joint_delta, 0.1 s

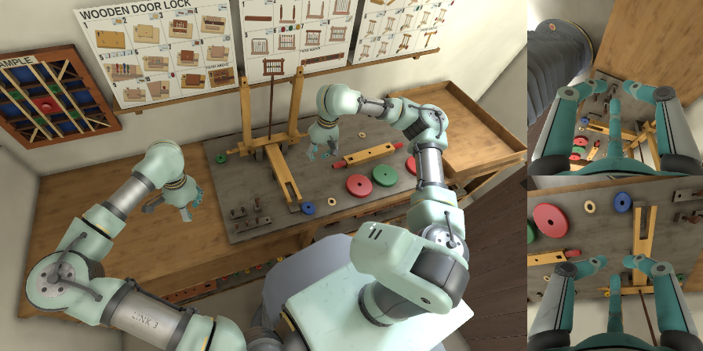R joints 97 45 -81 106 143 -128 63, 475 -230 1068, 1 0 -100, 72 70 0, 28, tips 0 -22 147, 19 11 146, -19 11 146. L joints 109 46 -98 106 142 -113 -38, 474 233 1074, 0 0 -100, 71 71 0, 27, tips 0 22 146, 19 -11 146, -19 -11 146. Torso joints 381. Base. Camera 58 215 1780, 49 -28 -83, -47 -88 2

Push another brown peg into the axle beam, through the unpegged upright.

R493494504505494505497499t500501500i499500500m501500500 L500500500500500500500501t500500500i500500500m501500500 B500500500
